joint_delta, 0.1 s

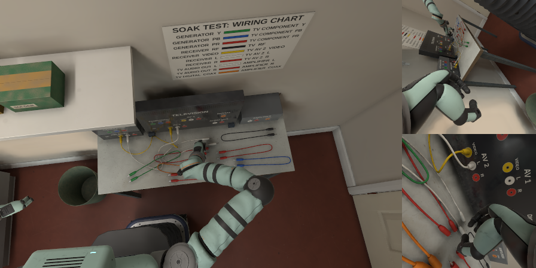R joints 87 78 -107 123 53 -82 106, 479 -335 58, -1 -41 -91, 100 -2 0, 10, tips 14 24 91, 15 55 92, 5 37 62. L joints 27 128 -61 129 11 22 21, 346 404 123, 39 12 -91, -30 95 -1, 8, tips 15 -24 91, 15 -54 92, 6 -36 62. Torso joints 200. Base. Camera 228 -286 1218, 28 -3 -96, -12 -99 0

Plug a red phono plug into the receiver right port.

R502498500502504495503501t500500500i500500500m500500500 L501499496496500505496501t500500500i500501500m500500500
